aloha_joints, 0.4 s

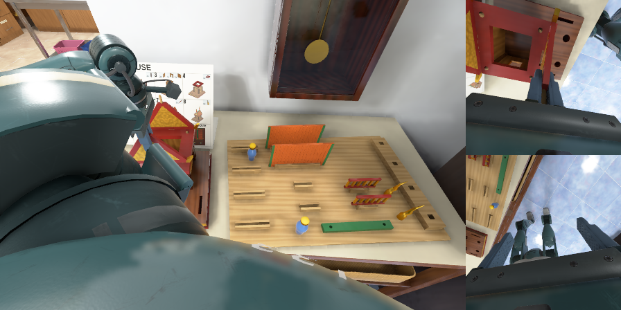R joints 126 44 -98 110 -60 97 -114, 382 -166 455, 0 0 -100, 0 -100 0, 110. L joints 103 129 -101 135 -97 95 -33, 175 469 250, 1 0 -100, -64 -77 -1, 7. Torso joints 464. Base. Head 49 49. Camera 81 59 629, 44 50 -75, 75 -66 0
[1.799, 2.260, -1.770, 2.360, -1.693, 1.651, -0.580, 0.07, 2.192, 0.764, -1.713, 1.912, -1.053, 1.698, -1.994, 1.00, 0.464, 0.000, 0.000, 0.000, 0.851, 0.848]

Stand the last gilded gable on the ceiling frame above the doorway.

[1.786, 2.232, -1.799, 2.339, -1.713, 1.633, -0.578, 0.00, 2.192, 0.766, -1.713, 1.913, -1.053, 1.698, -1.993, 1.00, 0.464, 0.000, 0.000, 0.000, 0.851, 0.848]
